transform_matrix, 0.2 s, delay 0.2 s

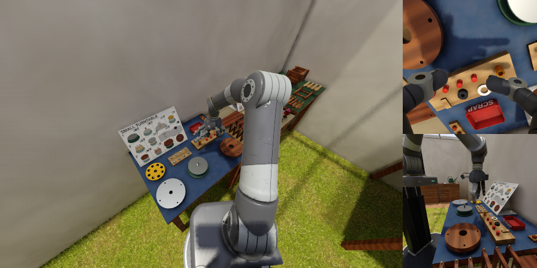R 626 21 977, -1 0 -100, -12 99 0, 49, tips 0 -41 167, 30 124 157, 0 31 160, -30 124 157. Base. Camera 17 149 1703, 66 -6 -75, -9 -100 0
matrix: -0.993 -0.117 -0.006 0.626 -0.117 0.993 -0.003 0.021 0.006 -0.002 -1.000 0.977; gripper: 0.049; thumb: 0.000 -0.041 0.167; index: 0.030 0.124 0.157; middle: 0.000 0.031 0.160; ring: -0.030 0.124 0.157
base: 0.000 0.000 0.000

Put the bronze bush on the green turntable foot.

matrix: -0.989 -0.148 0.004 0.661 -0.148 0.989 0.003 0.087 -0.004 0.003 -1.000 0.916; gripper: 0.029; thumb: 0.000 -0.032 0.162; index: 0.030 0.120 0.160; middle: 0.000 0.016 0.155; ring: -0.030 0.120 0.160
